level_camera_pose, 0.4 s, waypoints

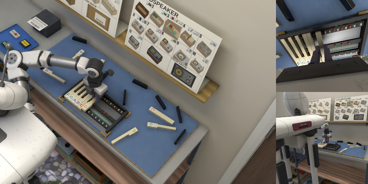R -96 1413 972, 0 100 0, 77 0 -64, 14. Base. Camera 1480, 6 81 58, 100 -7 0
R476853493500600500577500436014 B500500500

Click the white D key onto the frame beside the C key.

R475854494500600500577500436000
